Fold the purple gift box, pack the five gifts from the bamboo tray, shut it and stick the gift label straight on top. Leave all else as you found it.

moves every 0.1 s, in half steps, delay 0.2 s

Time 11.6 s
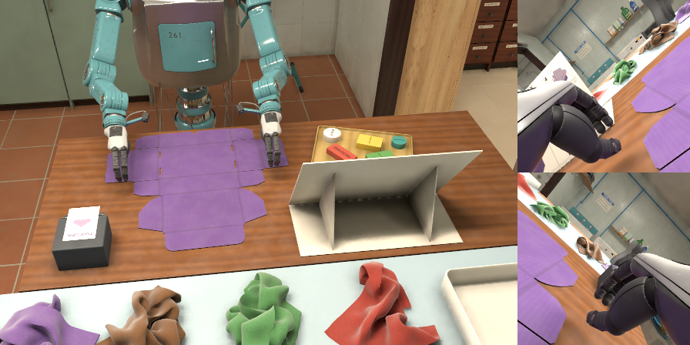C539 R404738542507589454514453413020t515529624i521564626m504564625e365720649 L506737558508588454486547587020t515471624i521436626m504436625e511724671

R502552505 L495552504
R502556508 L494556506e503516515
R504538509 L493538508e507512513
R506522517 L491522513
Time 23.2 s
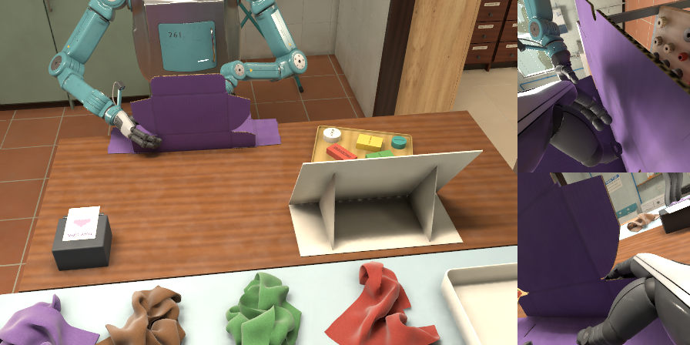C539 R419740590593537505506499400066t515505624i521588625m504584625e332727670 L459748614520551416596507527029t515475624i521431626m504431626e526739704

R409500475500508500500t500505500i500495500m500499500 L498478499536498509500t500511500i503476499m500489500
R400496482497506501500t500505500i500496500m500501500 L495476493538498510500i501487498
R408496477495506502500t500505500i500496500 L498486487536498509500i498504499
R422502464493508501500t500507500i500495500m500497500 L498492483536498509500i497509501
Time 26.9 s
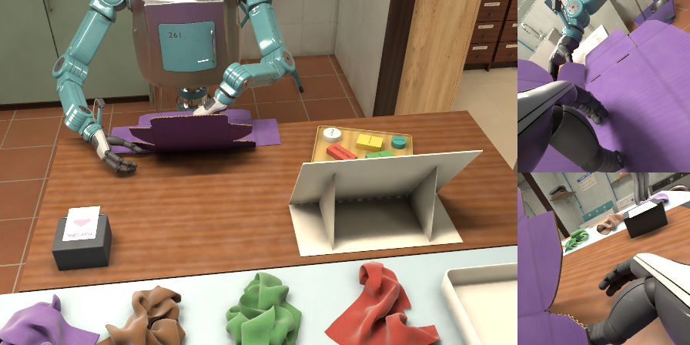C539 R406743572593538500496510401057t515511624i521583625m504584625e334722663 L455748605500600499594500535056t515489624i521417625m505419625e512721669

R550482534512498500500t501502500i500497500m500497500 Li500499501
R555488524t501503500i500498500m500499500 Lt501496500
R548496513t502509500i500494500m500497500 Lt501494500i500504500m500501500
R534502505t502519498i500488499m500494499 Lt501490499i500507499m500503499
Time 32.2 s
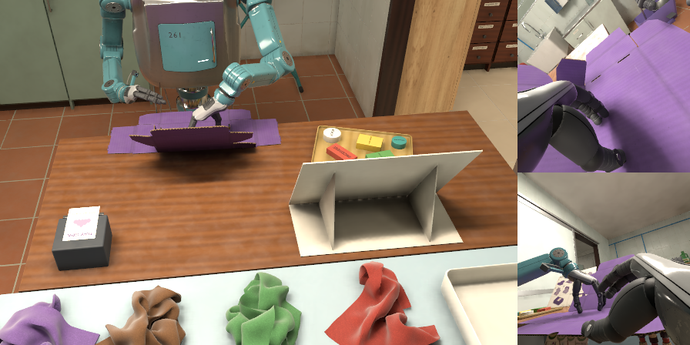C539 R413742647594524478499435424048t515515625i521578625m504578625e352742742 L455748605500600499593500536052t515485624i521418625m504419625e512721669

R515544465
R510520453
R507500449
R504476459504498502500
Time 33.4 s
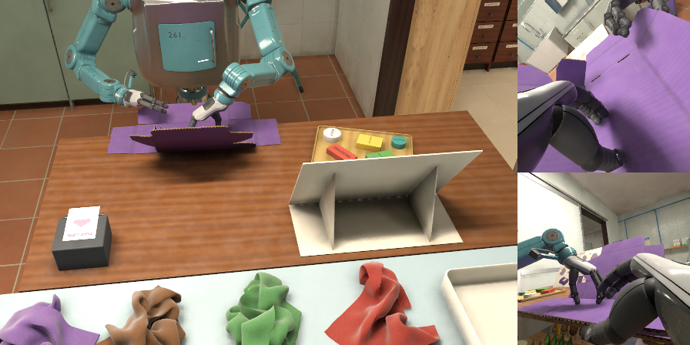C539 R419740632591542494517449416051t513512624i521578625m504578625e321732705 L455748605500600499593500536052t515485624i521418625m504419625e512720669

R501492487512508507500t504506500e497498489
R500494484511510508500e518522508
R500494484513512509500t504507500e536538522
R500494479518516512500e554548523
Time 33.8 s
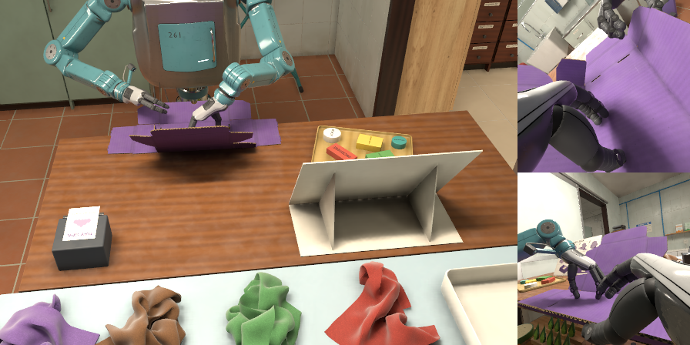C539 R419738630588548496519458411050t514513624i521578625m504578625e318730700 L455748605500600499593500536052t515485624i521418625m504420625e512721669

R500494475524520515500e567552516
R498494474522526514500t503508500e572552510
R497496473518530512500e573548508
R496498475516534509500
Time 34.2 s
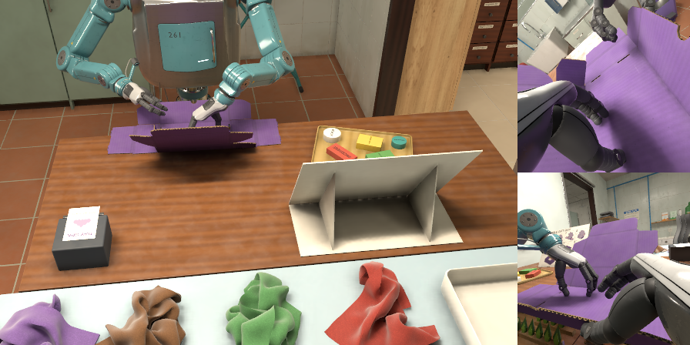C539 R419737627583555494513469406050t516513624i521578625m504578625e327737703 L455748605500600499593500536052t515485624i521418625m504419625e512721669

R495498477512536507500t501508500
R496498477511536506500t500508500
R495500477511536506500t500506500i500502501m500502501
R492504473510538503500i500502500m500502500
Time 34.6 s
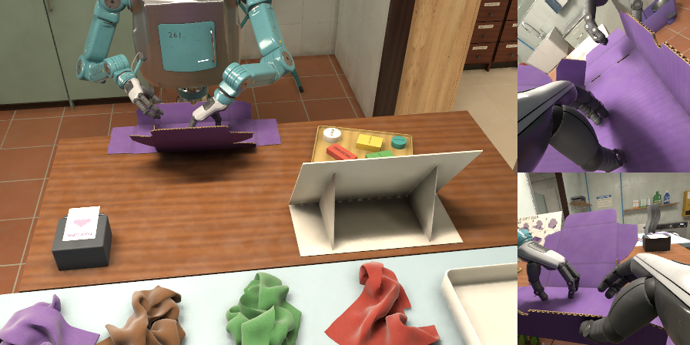C539 R417736622576562480490480402048t517515625i521578625m504578625e345747706 L455748605500600499593500536052t515485624i521418625m504419625e512721669

R491508470509538500500t500504499i500503500m500503500e559514501
R491514466507534499500t500503499i500503500m500503500e537506491
R492518461504530500500t499503499m500502500e523504483
R495524459502524501500e513502477
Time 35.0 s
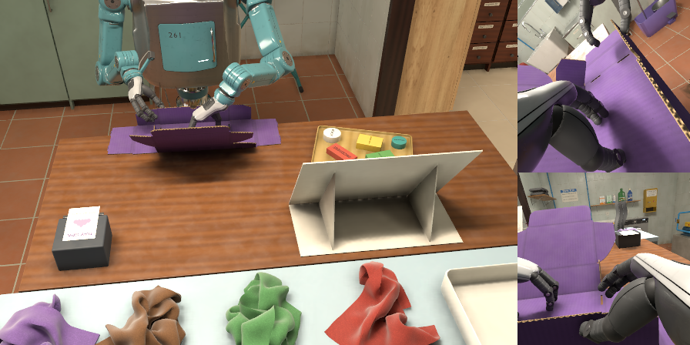C539 R416736617569564466468485406052t517513625i521580625m504580625e356750706 L455748605500600499593500536052t515485624i521417625m504419625e512721669

R498528462502518501500e502500476
R500522475t498507500e499498486
R499510493502500501500t499505500
R497494519499488497500t499509500i500497500m500498500
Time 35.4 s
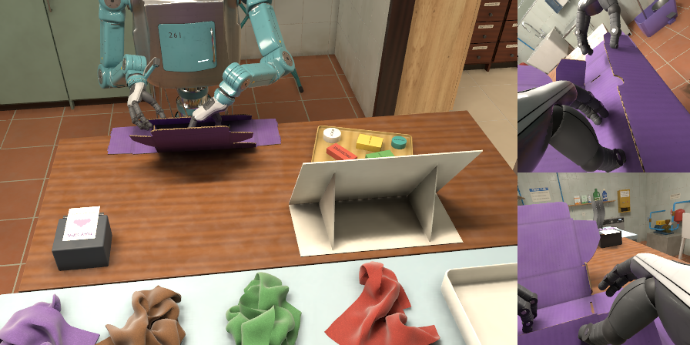C539 R414739609563564455451487414058t516509624i521582626m504582625e358750701 L455748605500600499593500536052t515485624i521417625m504419625e512721669

R495484538498476495500t500515499i499492500m500496500
R496488545497468494500t500516498i499491499m500495499
R497500544497464494500t499506500i500498500m500499500
R497512544499464490500t499495500i500504500
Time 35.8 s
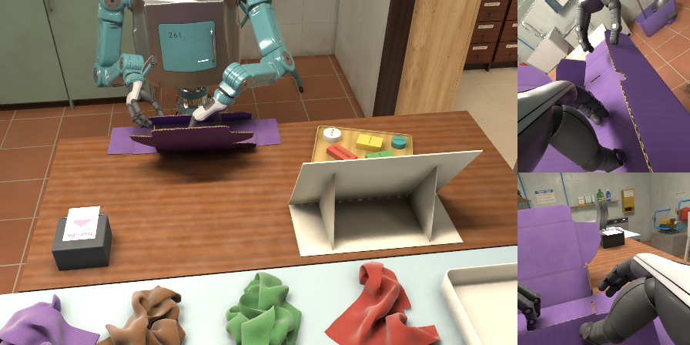C539 R414736614569561461461487409047t516517624i521577626m504580625e348748704 L455748605500600499593500536052t515485624i521417625m504419625e512721669

R490520543502464488500t498491501
R470524538503466486500t499491500
R444522526502470483500t500497500e371404514
R415514513503476481500t500501500e360368498
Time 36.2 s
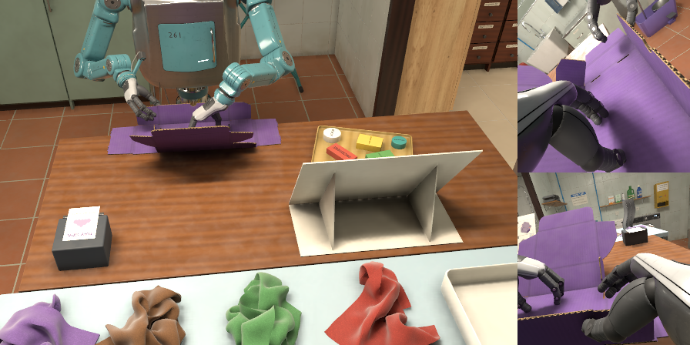C539 R413737624581555479484487402049t515515624i521579625m504579625e328739709 L455748605500600499593500536052t515485624i521418625m504419625e512721669

R401504502503482481500t500502500
R405502507503486481500
R416506516502490483500
R441520545504496489500e463356455
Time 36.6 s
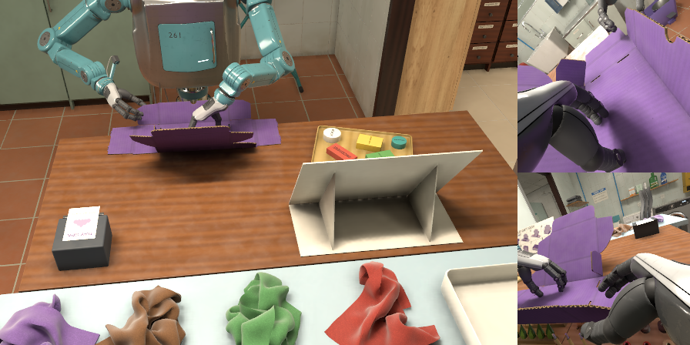C539 R395739628589544494498490401050t515514624i521579625m504579625e302706705 L455748605500600499593500536052t515485624i521418625m504419625e512721669

R470532575507502492500e485404469
R490528563
R500514530503502499500
hold
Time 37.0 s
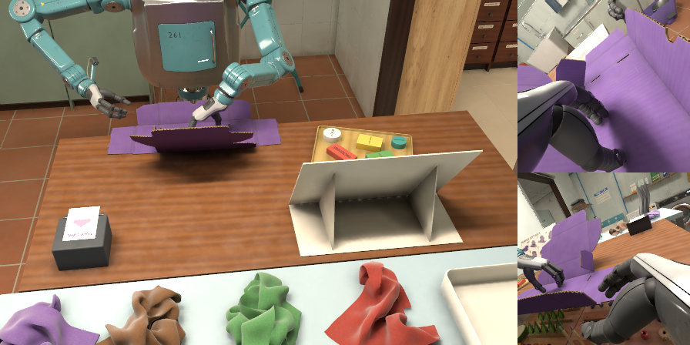C539 R385743639593538496499493400050t515514624i521579625m504579625e297684698 L455748605500600499593500536052t515485624i521418625m504419625e512720669

hold
hold
hold
hold
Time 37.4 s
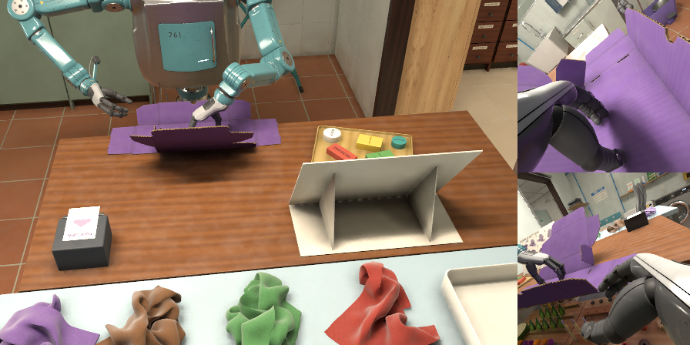C539 R385744641593537496499494400050t515514624i521579625m504579625e297684698 L455748605500600499593500536052t515485624i521418625m504419625e512720669

hold
R503500499
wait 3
R523500496t500496500i500504500m500504500
R545500493
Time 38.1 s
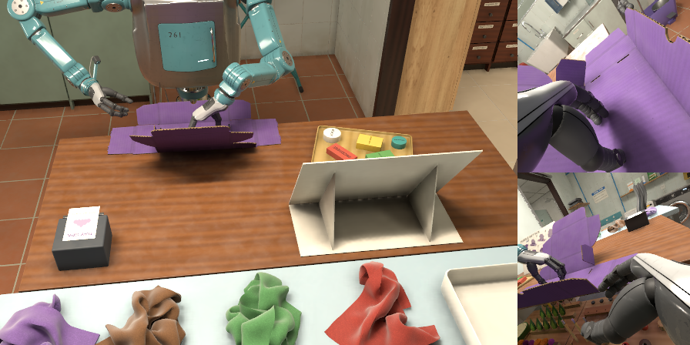C539 R385744641593537496499494400050t515514624i521579625m504579625e297684698 L455748605500600499593500536052t515485624i521418625m504419625e512720669

R556498490
R558492491498498499500e521582528
R549488486e512528470
R540490477e504500443
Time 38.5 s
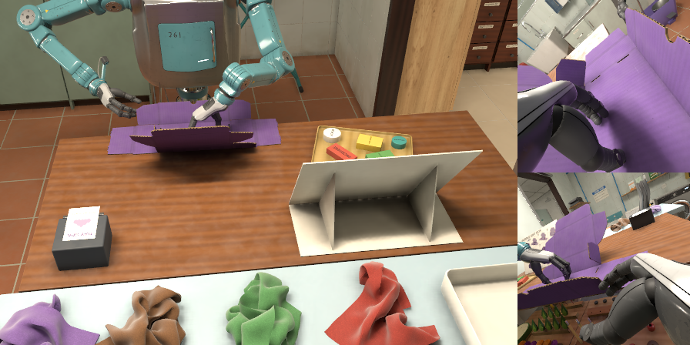C539 R396743640593537497499494400057t515511624i521583625m504583625e300702707 L455748605500600499593500536052t515485624i521418625m504419625e512720669

R533490468501500503500e508500443
R534484459i501501500
R538480452t500501500i501500500
R551482457
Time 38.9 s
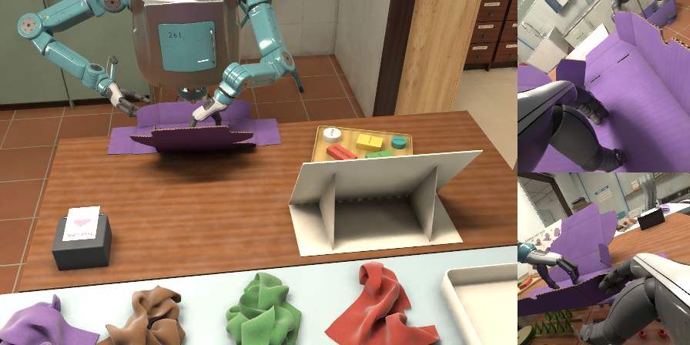C539 R403740634593537497500494400057t515510624i521583625m504583625e302702695 L455748605500600499593500536052t515485624i521418625m504419625e512721669

R559488471t500503500i500498500m500497500
R555494487t500505500i500498500m500498500
R540500497t501512499i500493499m500496499
R528502499t501522497i500486499m500493499
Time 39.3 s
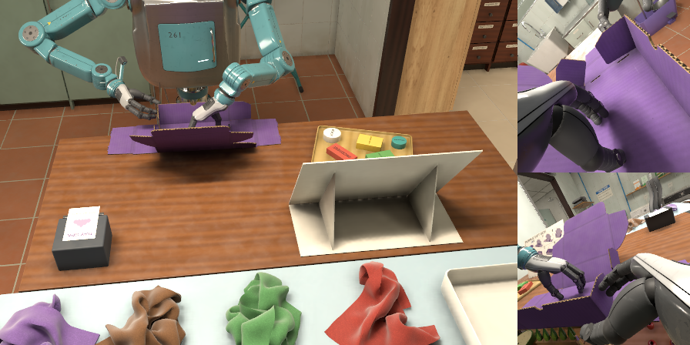C539 R414738628593537497500494400053t515513624i521581625m504581625e307706684 L455748605500600499593500536052t515485624i521418625m504419625e512721669

R519502499i500487499m500493499
R514504499t500506499i500495500m500497500
R512504500t500505499i500493499m500494500
R510504499t501505499i500493499m500494500
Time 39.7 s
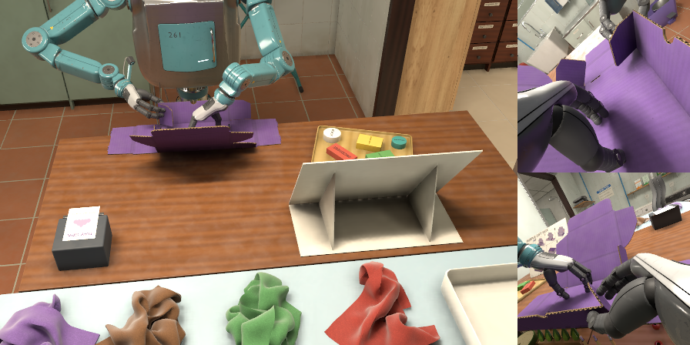C539 R418738628593537497500494400027t516530622i521569625m504575624e309708681 L455748605500600499593500536052t515485624i521418625m504419625e512721669

R510504499t501507499m500494500
R510504499t501508498i500494499m500495499
R510504499t501509498i500493499m500495499
R509504500t501509498i500493498m500495499
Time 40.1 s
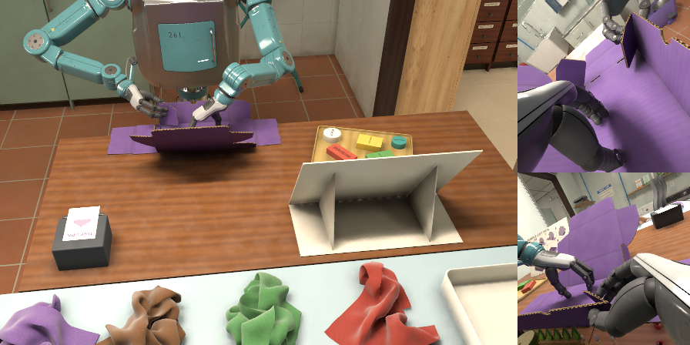C539 R420739629593537497500493400017t516534622i521564624m504568624e310710680 L455748605500600499593500536052t515485624i521418625m504419625e512721669

R509504500t501509498i500493498m500496500
R510504499t500503499i500496499
R510504499t500500501i500498500
R510504499t500504499i500496499m500498500
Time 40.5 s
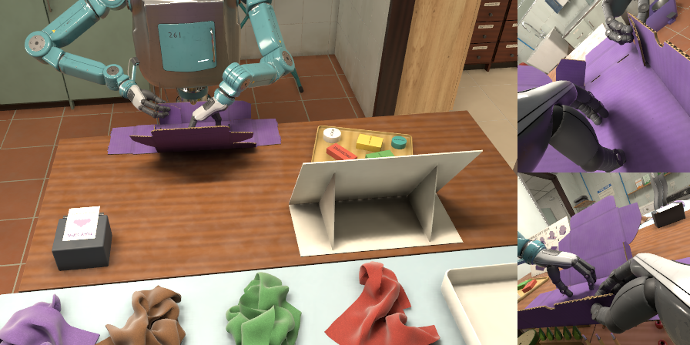C539 R422739629593537497500493400005t516540621i521559623m504563624e311711679 L455748605500600499593500536052t515485624i521418625m504419625e512721669

R510504499t501508497i500494498m500498499
Rt502510496m500497499
Rt502510496i499494498
Rt502513495i499490497m500495499
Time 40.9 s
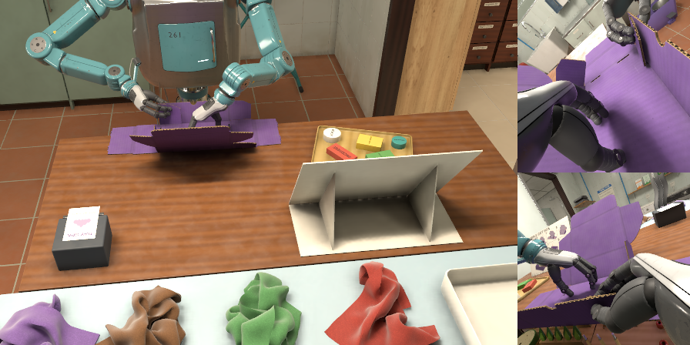C539 R423739629593537497499493400005t516540621i521558623m504562623e312712679 L455748605500600499593500536052t515485624i521418625m504420625e512721669

R503502499t501509497i500494498m500497499
R491504500t500502500i500499500m500499500
R481504501t501500500i501500500m500501500
R470502501t500500499i500501500m500501500
R460500503t500502499i500499499m500499499
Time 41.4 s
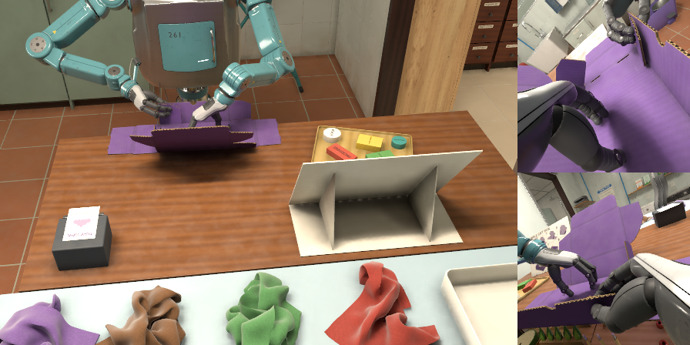C539 R422739630593537497500494400006t515539622i521558623m504562624e311711680 L455748605500600499593500536052t515485624i521417625m504419625e512721669

R447496505498498504500t500501499i500500499m500500499
R439488503494496506500t500497500i500504500m500504500
R441472491488490514500t500485502i500514502m500512501
R452462480481484522500t500489503i500509502m500506502
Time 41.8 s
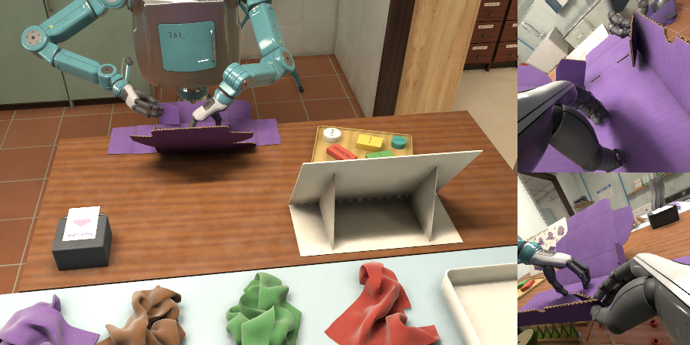C539 R412739631592539497501492400006t515539621i521558623m504562623e304703687 L455748605500600499593500536052t515485624i521418625m504419625e512721669

R464458471478482524500t500491502
R476464473477482521500t500497501i500500501
R491472475480482519500
R505480478484484516500t500498500
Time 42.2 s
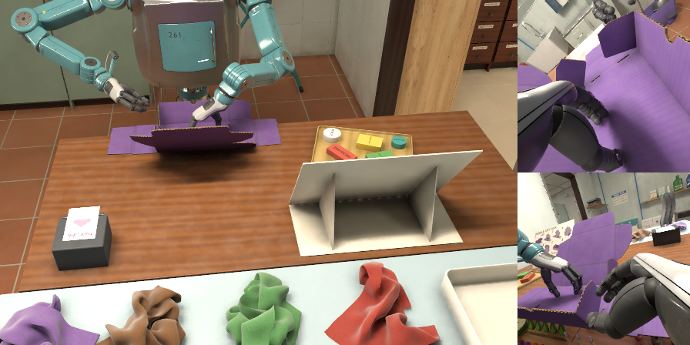C539 R402731627586552501513480403027t515527624i521568625m504570625e300690687 L455748605500600499593500536052t515485624i521418625m504419625e512721669

R509484480486486513500t500499500
Ri500501500
R503498495498498504500
hold
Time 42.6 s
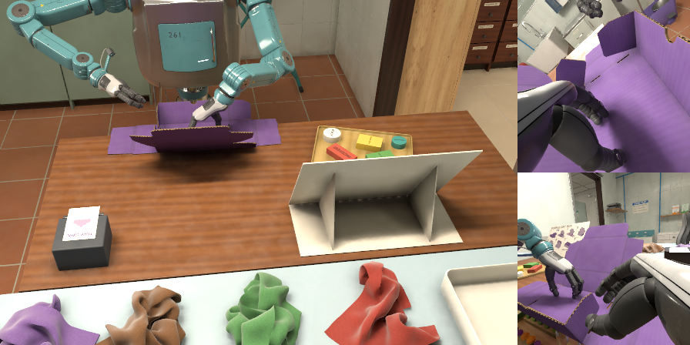C539 R402727623579561503526471408029t515525624i521569626m504569625e301685682 L455748605500600499593500536052t515485624i521418625m504419625e512721669

hold
R508494490494492506500
R514486483487486511500
R518482476482482515500
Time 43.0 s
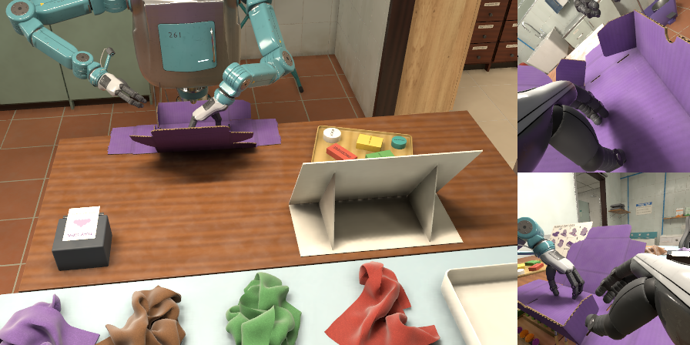C539 R403727623579562504527471408029t515525624i521570626m504569625e302683680 L455748605500600499593500536052t515485624i521418625m504419625e512721669

R519482474480480519500
R518478471479478522500
R520478472479478522500
R520478472479478522500
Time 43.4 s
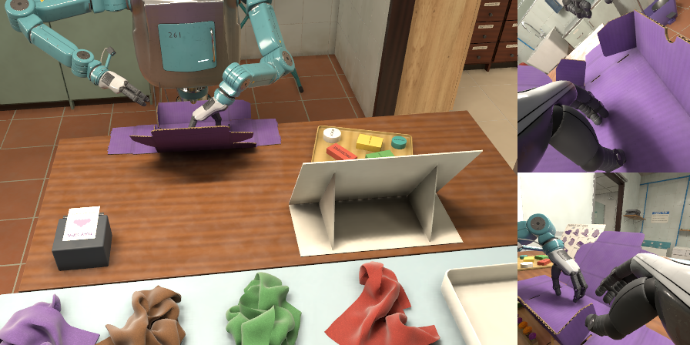C539 R405724619572569505541464416029t515525624i521570626m504569625e305677674 L455748605500600499593500536052t515485624i521418625m504419625e512721669

R523480471479476522500e532460463 Le501512510
R526482473481476522500t500495500i500505500m500505500 L511514506502500501500
R530490475485476524500t500492500i500508500m500508500 L524482511501496507500t500503500i500500501m500498500
R534494480487476525500e545462459 L540458518501490514500t501507500i500498500m500496500
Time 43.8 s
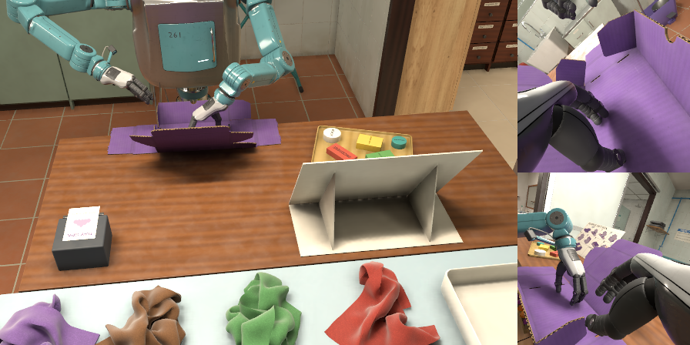C539 R409720614559581504560460431029t515525624i521570626m504569625e311666666 L455748605500600499593500536052t515485624i521418625m504419625e512721669

R539498487488474526500m500504500e552472455 L554456523498486524500t501506500i500497500
R541504488490474526500e554478456 L560476524500484530500
R542508486492476527500e558482457 L564488521499482531500t500502500
R542508486492476527500 L562490520501480530500
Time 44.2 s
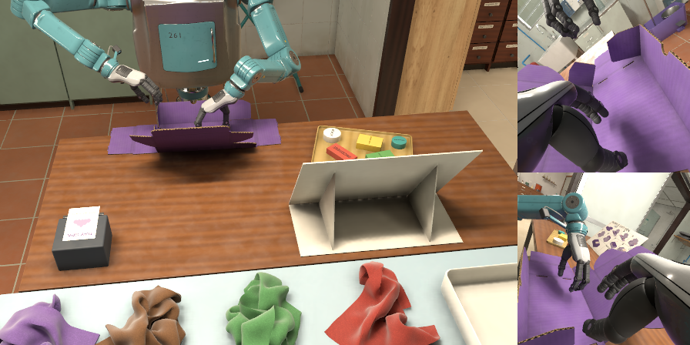C539 R416719610541591505580467449045t515517624i521577626m504577625e323658655 L463741608488599499590511543060t515490624i521416625m504416625e522724677

R541506488492476527500 L561490522501480530500
R542506489492474527500 L557492520501480530500t500494500i500505500m500504500
R543508487492474527500 L556496515504480530500m500505500
R541520488490476526500 L552498510507480529500t500495500
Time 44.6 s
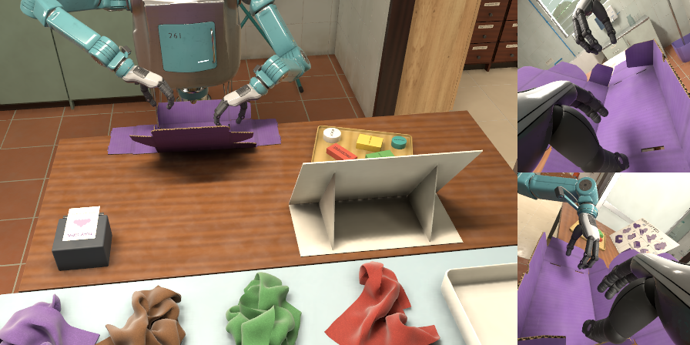C539 R424720607521598505592482466045t515517624i521578626m504577625e337654647 L476739613466594496578530555061t515491624i521415625m504415625e530729690

R537544491492480523500 L545500504508478527500t500495500i500503500m500501500
R532572492495484518500 L540502502510476524500t499500500i500501500m500501500
R523596496e545540477 L536504497513476523500
R513602498e534548480 L533504493515476522500t500501500
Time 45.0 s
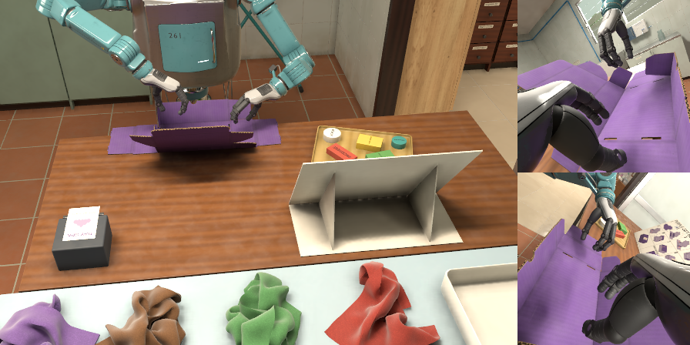C539 R432727605502600502598498483045t515517624i521578626m504577625e351656640 L485738614448585494561542567049t515485624i521421625m504420625e533733699

R507592499 L530504491515476522500
R504574500 L530506491515474522500
R503548499 L530504491515474522500
R502526501 L531504494515476522500
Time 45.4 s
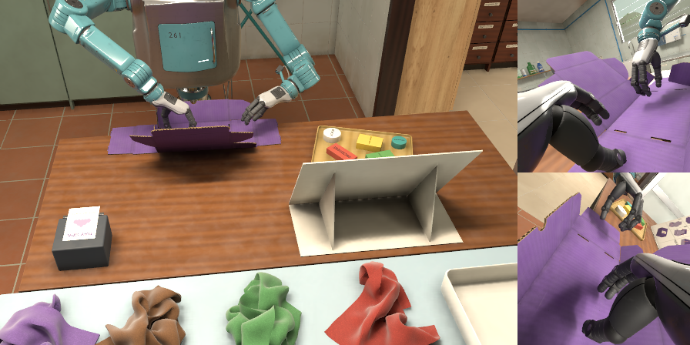C539 R434746604500600501599500485045t515517624i521578626m504577625e356666637 L492738613436577492541542581050t515486624i521421625m504420625e533734703

Ri499502500 L532506492515476522500
Rt500500501 L532508488515474522500
R496526503m500502501 L529506489515474522500
Ri499504501 L529506489514476521500
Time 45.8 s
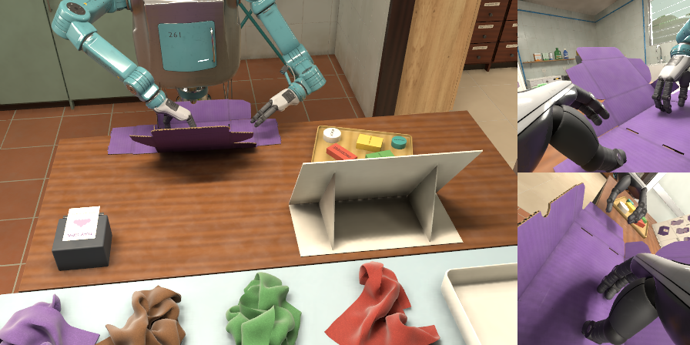C539 R435748604501600500599499484045t515516624i522575625m504576625e357667637 L498738612426567488519537591050t515486624i521421625m504420625e532736707

Rt501501501 L529508484513476523500
R495526502500500500500m500503501 L525510471514476524500
Ri499505501 L519518444517478523500
Rt501501501 L516522417515480522500
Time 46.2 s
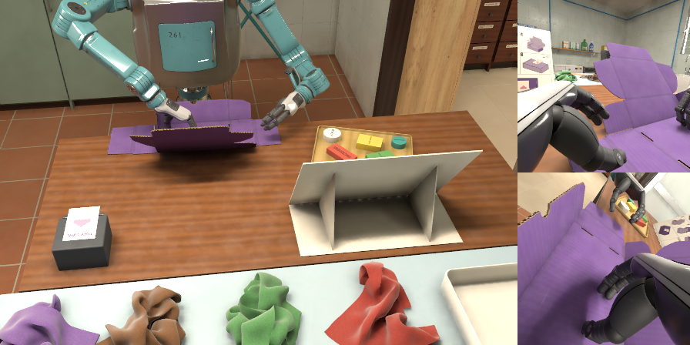C539 R435748604500600500599500484045t515516624i521575625m504576625e357667637 L504739609419555480496529596050t515486624i521421625m504421625e531738709

Ri499505501 L511526401515482522500
Ri500506501 L508528395514482519500
Rt501501500i500506500 L506530394514482519500
L504526409514484517500
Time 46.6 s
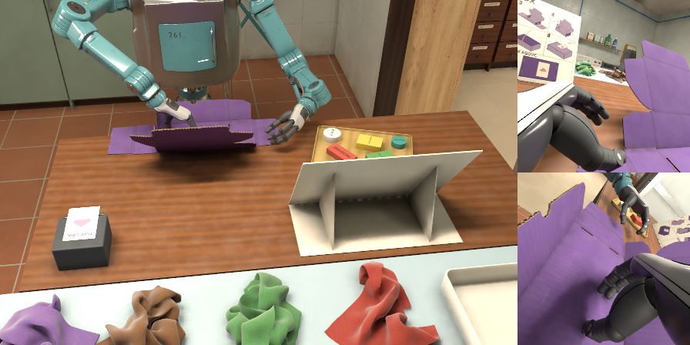C539 R435748604500600500599500485045t515516625i521576626m504578625e357666637 L506743592414544474479516596050t515486624i521421625m504421625e525735694

L501516448
Ri500505500
hold
L502502496
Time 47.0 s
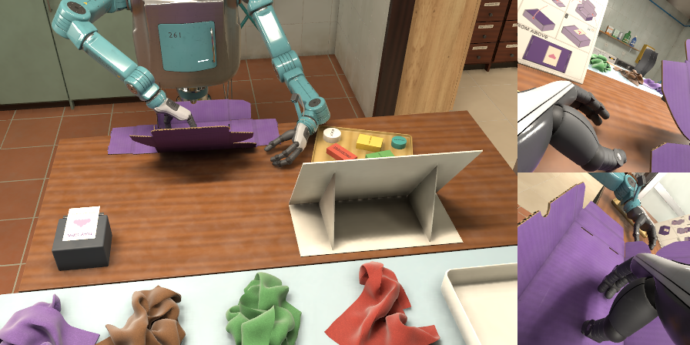C539 R435748604500600500599500484046t515516625i521578625m504578625e357666637 L507746577412537470470506595050t515486624i521421625m504421625e521730683

Rm499501501
Ri500502501 L497502496t500502500i500498500m500498500
L470500493504502502500t500504500i500496500m500496500
L435500489507508504500t500504500
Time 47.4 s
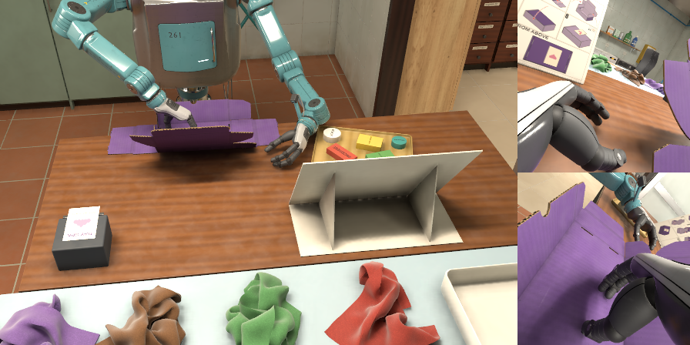C539 R435748604500600500599500484047t515516625i521579625m504578625e357666637 L507746577413538470470507595050t515486624i521420625m504420625e521730683

Ri500502501 L428496497514506503500
Ri500501500 L441492508520502504500
Rt500502500 L463488518528500506500
L479486522535502508500
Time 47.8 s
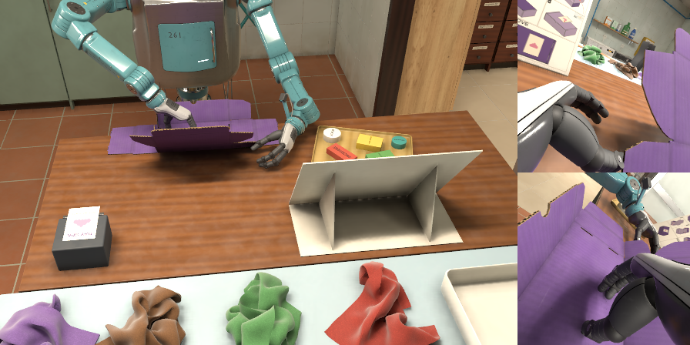C539 R435748604501600500599499484047t515516625i521579626m504577626e357667637 L494745578411538476473497596057t515489624i521417625m504417625e519731683

L482486524535500508500t501501500
Ri501500500 L475484525533498507500m500501500
L456484522522500505500
L444484515t501498500i500502500
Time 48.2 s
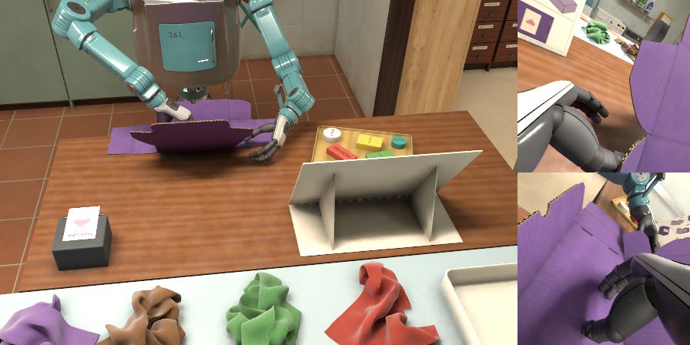C539 R435748604500600500599500484047t515516624i521579626m504577625e357667637 L489742584409538485473473593057t514489624i521417625m504417625e522731685

Ri500499500m500502500 L443492508i500501500
Rt500503499 L454498500t501492500i500505500m500502500
L468502496t502483498i500511499m500506499
L478504495t502477496i500516498m500509499
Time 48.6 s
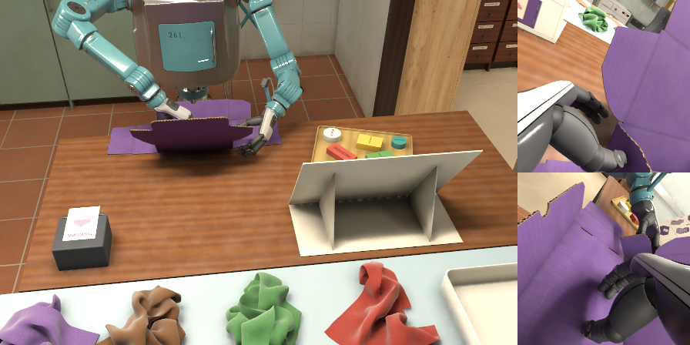C539 R435748604500600500599500484048t515515624i521579625m504578625e357666637 L478739586408538487474469592052t515485624i521419625m504418625e519733686

Rt500504500m500500501 L487506495t502475494i499517497m500511499
Rt500507500i500496500m500498500 L489506496t501481495i499515497m500510499
Rt500510500i500494500m500497500 L489506496t501491497i500508498m500505499
L488506498t500498500i500506499m500505500
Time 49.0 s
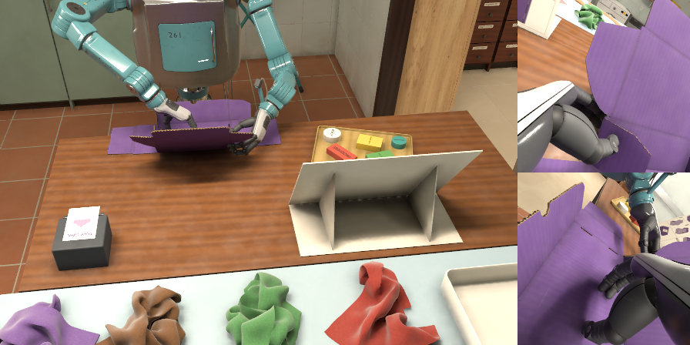C539 R435748604501600500599499484048t515515624i521579625m504577625e356667637 L475740586408538487474469592014t517461620i520435623m504430624e518733685

Rt500509500 L489506499t499507503i501500501m500502501
L488506498t499509504i500499501m500501501
Rt500506500i500495500 L489506496t499505502i500500501
Rt500505500i500496500m500501500 L491506495t500502501i500498501
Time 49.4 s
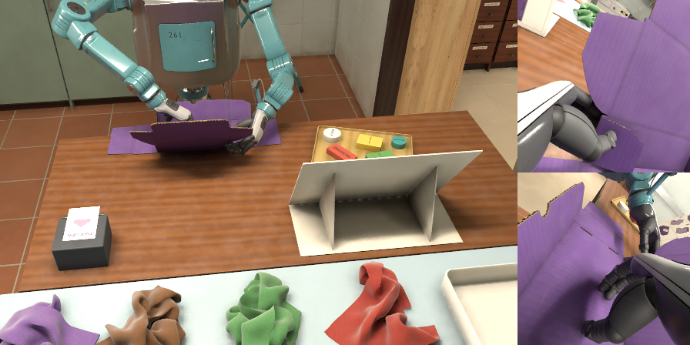C539 R435748604500600500599500484046t515516624i521579625m504575625e357667637 L473740586408538487474470592014t516464622i521437624m504433624e516734685

Rt500504500i500497500 L491506495t500497500i500503500m500502500
Rt500503500 L490506497t500496499
Ri500498500m500501500 L490506497t500500501i500501500m500501501
L489504496t500499500i500502499m500502500
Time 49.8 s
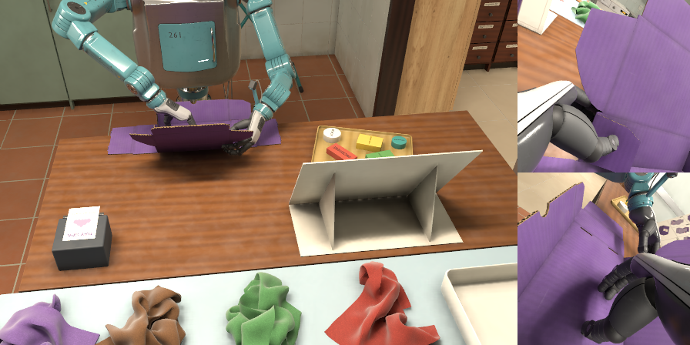C539 R435748604500600500599500484047t515515624i521578626m504576625e357667637 L471741586408538487474469592013t516464622i521437624m504435624e515734685

Rt500503500 Lt500499500i500503499
Lt500497499
Rt500504500i500497500 Lt500496499i500503500m500502500
L499502497t501495499
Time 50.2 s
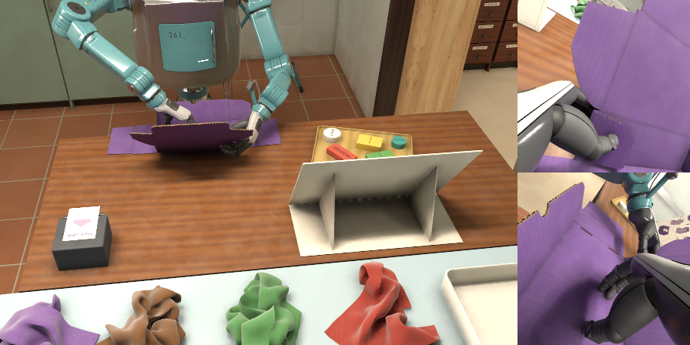C539 R435748604500600500599500484047t515515624i521578625m504576625e357667637 L470742586408537487474469592011t516464623i521439624m504436624e515734685

Rt500505500 L508502498t501494498i500504499m500502499
L520502497t501495499i500504499
L531504494t500498500i500502500m500501500
L536504492t499502500i500499500m500498501
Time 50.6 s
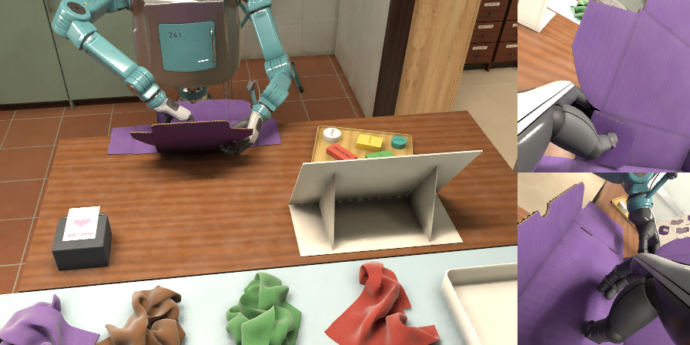C539 R435748604500600500599500484047t515515624i521578625m504576625e357667637 L471742586408538487474469592007t516461622i521440624m504439624e515734685

L548506492t499503500i500498500m500497501
L560504490t499503500i500497500m500496500
Rt500504500 L572492505t499503500i500497500m500497500
L579476530t500509501i500492501m500493501
